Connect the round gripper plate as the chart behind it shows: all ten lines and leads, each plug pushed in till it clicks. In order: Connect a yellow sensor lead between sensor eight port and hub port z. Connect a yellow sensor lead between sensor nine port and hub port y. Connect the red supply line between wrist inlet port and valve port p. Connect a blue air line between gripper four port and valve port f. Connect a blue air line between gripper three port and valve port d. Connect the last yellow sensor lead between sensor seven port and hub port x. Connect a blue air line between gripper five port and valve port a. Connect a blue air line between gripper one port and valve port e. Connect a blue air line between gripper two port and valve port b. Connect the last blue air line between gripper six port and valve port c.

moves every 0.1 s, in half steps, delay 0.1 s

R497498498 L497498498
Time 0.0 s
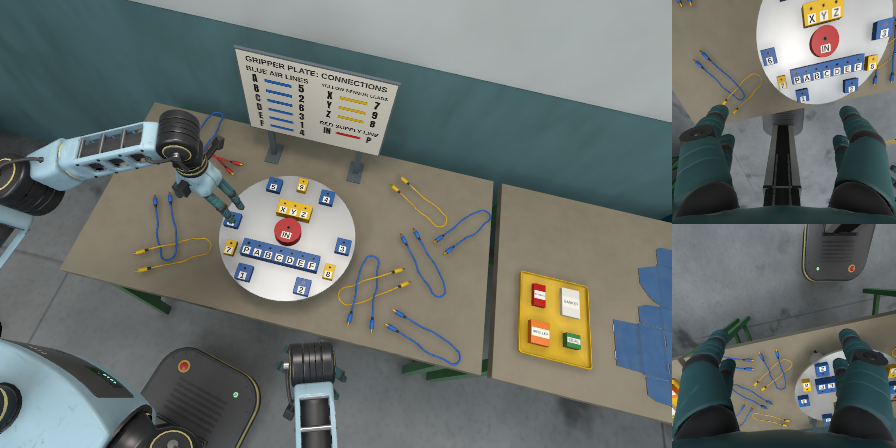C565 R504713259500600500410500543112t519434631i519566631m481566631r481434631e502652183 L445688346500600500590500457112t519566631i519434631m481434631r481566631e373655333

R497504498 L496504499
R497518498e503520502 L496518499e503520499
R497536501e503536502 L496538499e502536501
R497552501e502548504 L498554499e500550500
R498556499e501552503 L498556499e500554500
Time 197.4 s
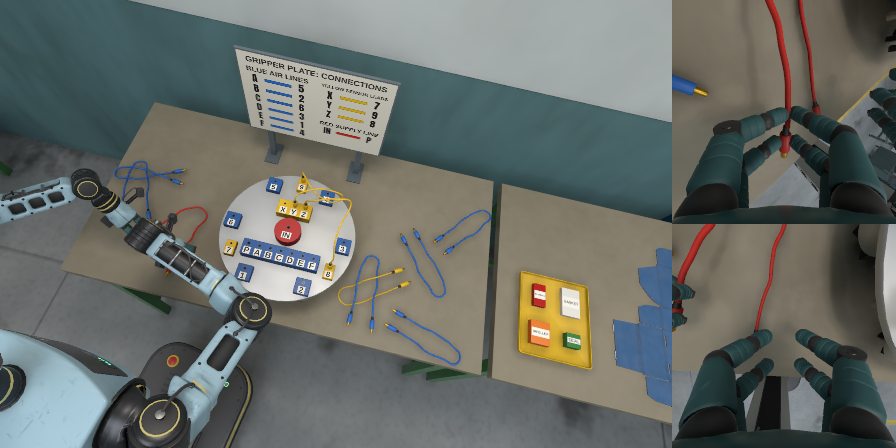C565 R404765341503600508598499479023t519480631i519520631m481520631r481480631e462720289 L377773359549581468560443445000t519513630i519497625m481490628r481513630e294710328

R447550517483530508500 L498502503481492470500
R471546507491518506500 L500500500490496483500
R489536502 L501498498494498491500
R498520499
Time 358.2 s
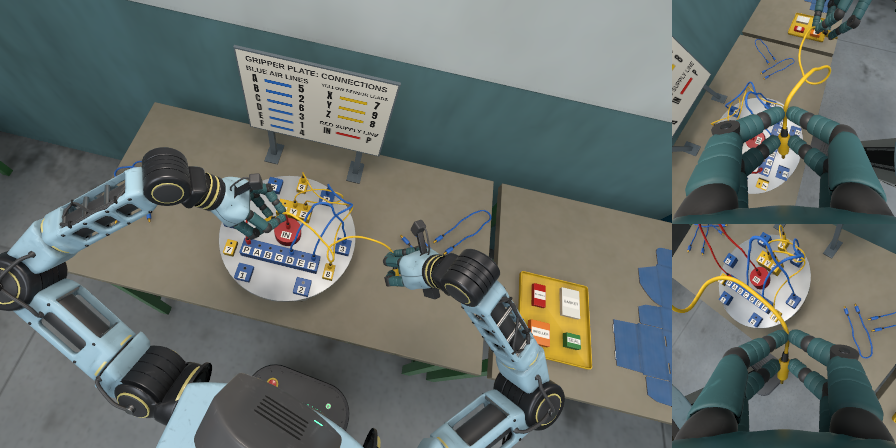C565 R545685310468587538591516539000t518497630i519512630m481511630r481489630e603686248 L483668328567573507508502400000t519510628i519493628m481489629r481512629e383659293

B499508495
B499507496
B499506496
B499504497
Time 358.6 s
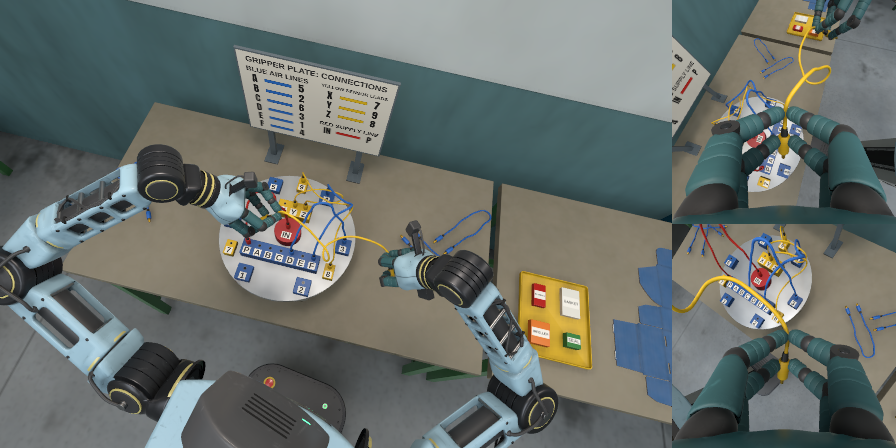C565 R543685310469587539591516537000t518497630i519512630m481511630r481489630e601686247 L481668329568573506507502400000t519510628i519493628m481489629r481512629e381659295

B499503498
hold
hold
B500502499
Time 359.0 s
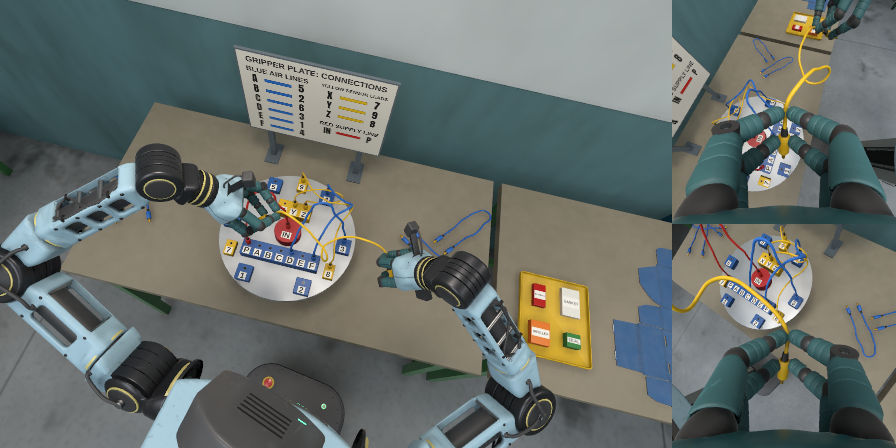C565 R542685310469587539592516537000t518497630i519512630m481511630r481489630e600686246 L481668329568573506507502400000t519510628i519493628m481489629r481512629e380659295

B499503498
B499505497
B499506496
B499507495
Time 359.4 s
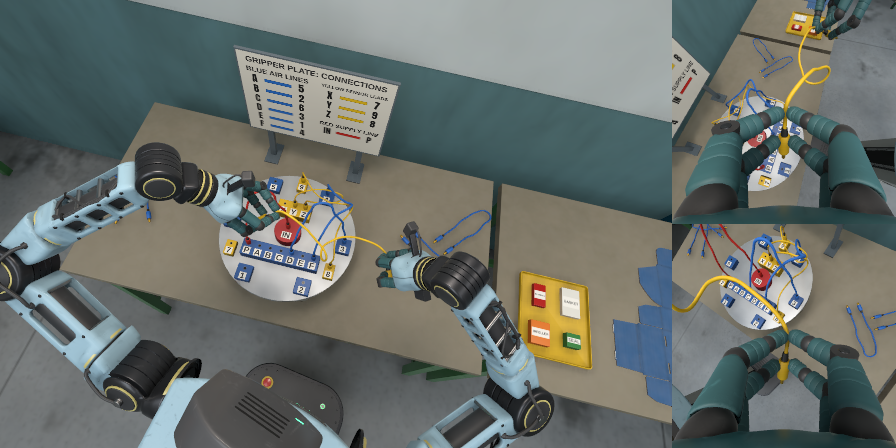C565 R542685310469587539592516536000t518497630i519512630m481511630r481489630e598686245 L480668329568574505506502400000t518510628i519493628m481489629r481512629e379659297

B498508495
B498509495
B498510494
B498510494
